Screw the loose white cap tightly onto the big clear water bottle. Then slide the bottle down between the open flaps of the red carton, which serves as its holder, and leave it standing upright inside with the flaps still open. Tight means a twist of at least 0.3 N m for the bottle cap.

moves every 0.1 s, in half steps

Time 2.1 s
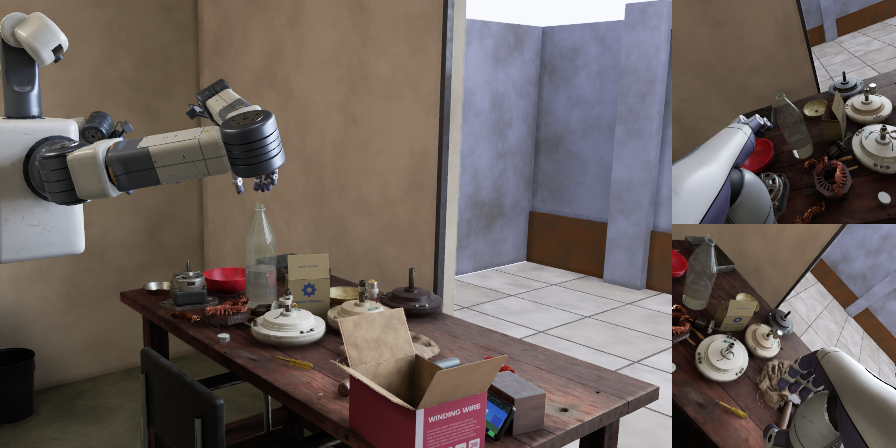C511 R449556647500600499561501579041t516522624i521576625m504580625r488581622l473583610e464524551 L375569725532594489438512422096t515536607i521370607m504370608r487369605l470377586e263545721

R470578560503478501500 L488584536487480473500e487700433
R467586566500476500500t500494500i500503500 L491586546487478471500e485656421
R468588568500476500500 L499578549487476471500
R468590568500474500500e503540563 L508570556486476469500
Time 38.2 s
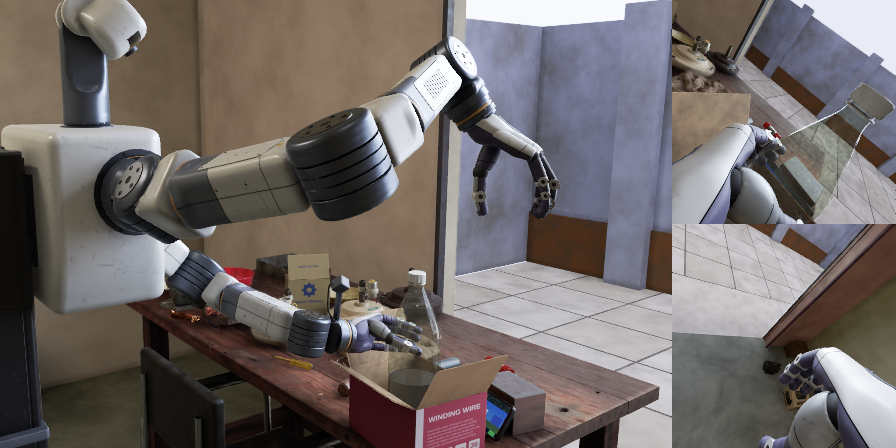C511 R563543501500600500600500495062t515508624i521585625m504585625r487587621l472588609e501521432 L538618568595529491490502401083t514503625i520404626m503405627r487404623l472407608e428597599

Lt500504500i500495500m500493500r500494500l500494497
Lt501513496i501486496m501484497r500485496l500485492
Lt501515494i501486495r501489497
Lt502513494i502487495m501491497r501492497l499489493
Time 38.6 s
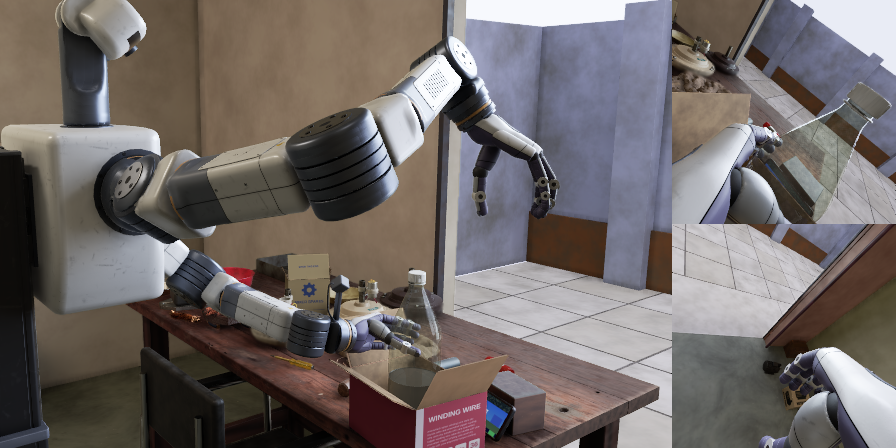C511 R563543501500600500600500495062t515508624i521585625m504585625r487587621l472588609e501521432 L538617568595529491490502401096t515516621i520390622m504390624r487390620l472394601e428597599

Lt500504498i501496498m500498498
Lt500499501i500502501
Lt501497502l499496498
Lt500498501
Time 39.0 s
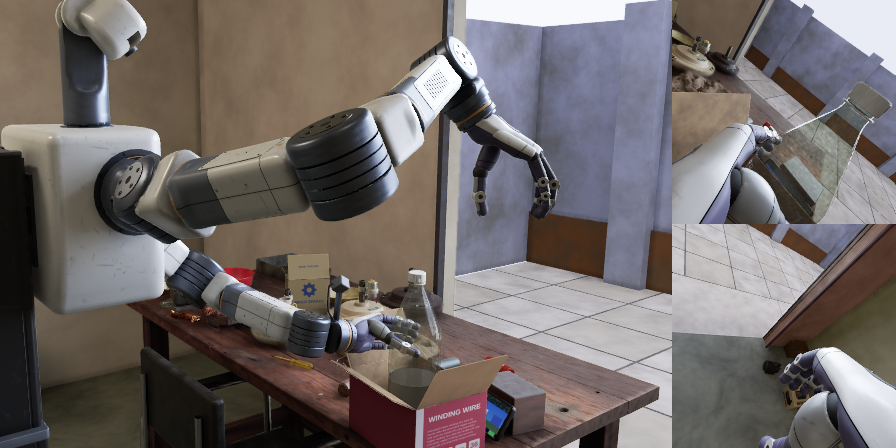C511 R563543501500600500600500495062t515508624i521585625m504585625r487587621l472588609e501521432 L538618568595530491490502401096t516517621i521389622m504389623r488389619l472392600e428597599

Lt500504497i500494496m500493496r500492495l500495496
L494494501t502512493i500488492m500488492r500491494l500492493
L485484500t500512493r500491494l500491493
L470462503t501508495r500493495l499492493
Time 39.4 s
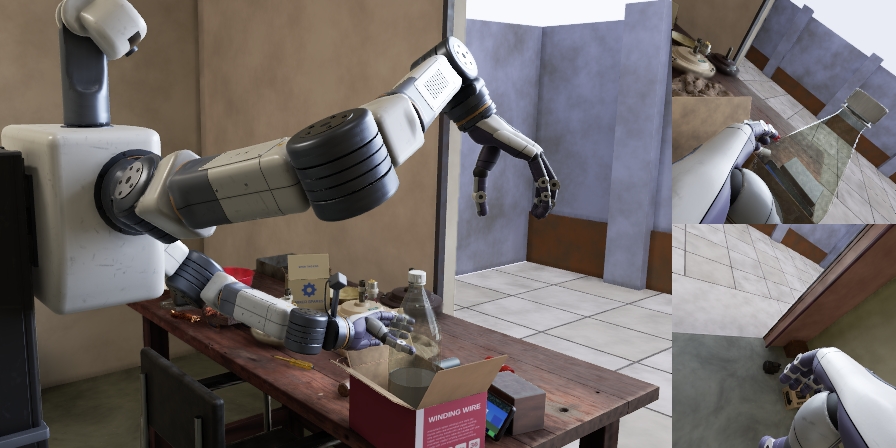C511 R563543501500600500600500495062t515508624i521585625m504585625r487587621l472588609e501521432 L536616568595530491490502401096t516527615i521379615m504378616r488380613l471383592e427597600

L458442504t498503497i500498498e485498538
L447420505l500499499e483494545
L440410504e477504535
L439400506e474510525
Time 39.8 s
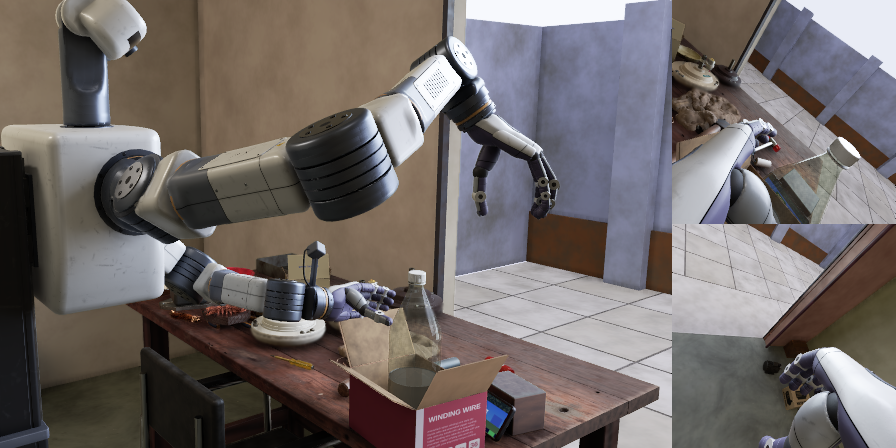C511 R563543501500600500600500495062t515508624i521585625m504585625r487587621l472588609e501521432 L527603569595530491490502401096t515529613i521378614m504377615r488377611l471381590e423597607

L443402505e481506520
L450408506e494494520
L460424503e501488517
L471446505e503490512
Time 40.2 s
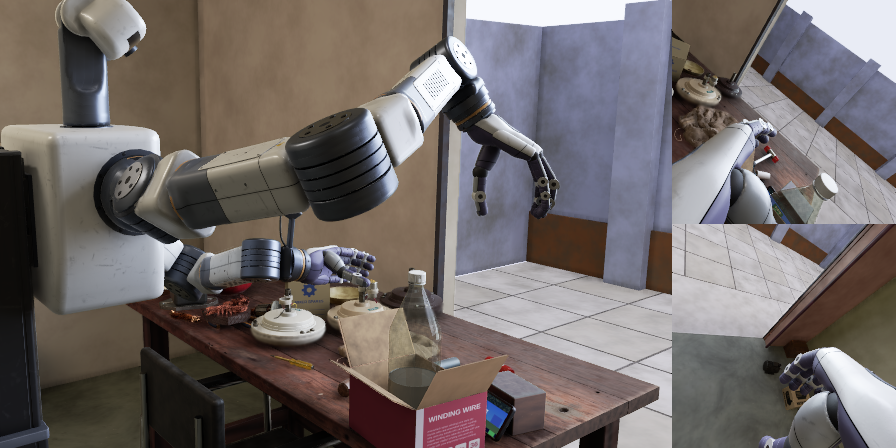C511 R563543501500600500600500495062t515508624i521585625m504585625r487587621l472588609e501521432 L516584570595530491490502401096t515529613i521378614m504377615r488377611l471381590e421597611

L483468501e502494508
L492486502
L498494501499500498500
L500500500
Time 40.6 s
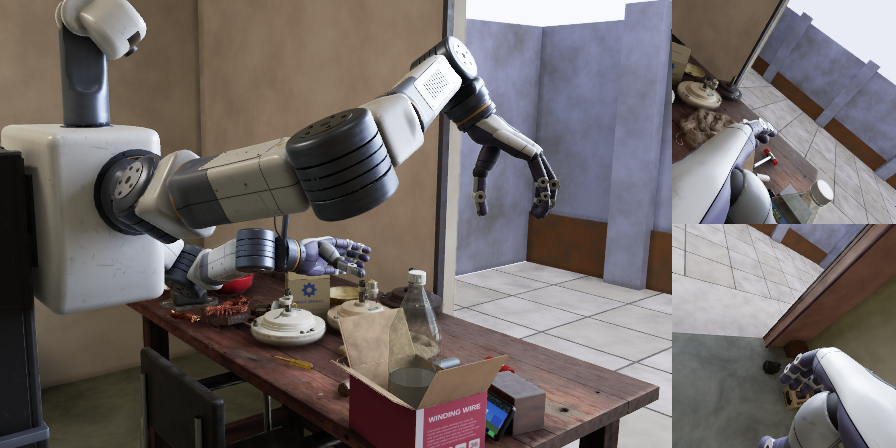C511 R563543501500600500600500495062t515508624i521585625m504585625r487587621l472588609e501521432 L514581570595530491490502401096t515529613i521378614m504377615r488377611l471381590e422596612

hold
hold
hold
hold
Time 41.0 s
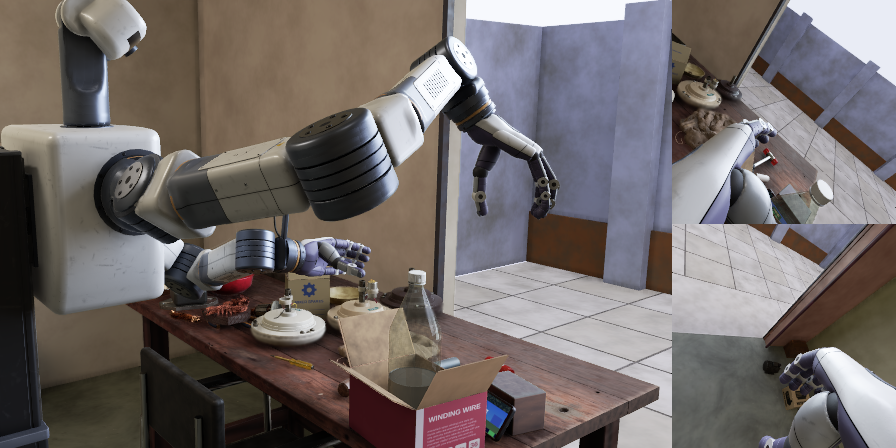C511 R563543501500600500600500495062t515508624i521585625m504585625r487587621l472588609e501521432 L514581570595529491490502401096t515529613i521378614m504377615r488377611l471381590e421596612

L502500499
hold
hold
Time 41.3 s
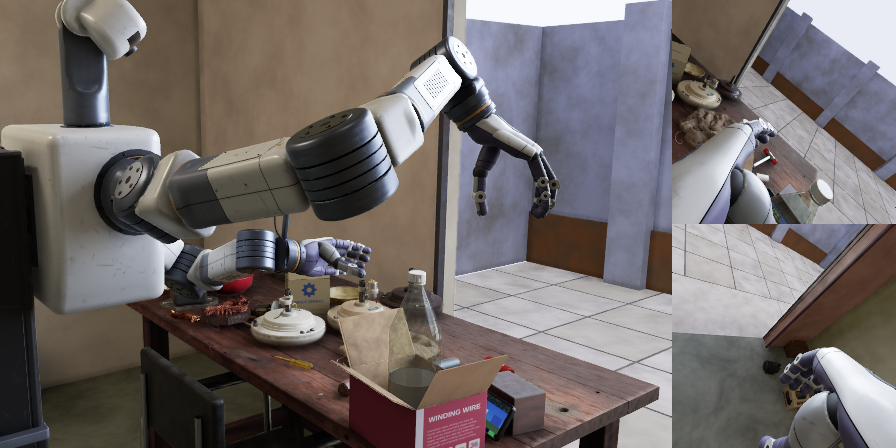C511 R563543501500600500600500495062t515508624i521585625m504585625r487587621l472588609e501521432 L514581570595529491490502401096t515529613i521378614m504377615r488377611l471381590e421596611

L501500502
hold
hold
L500500500
done
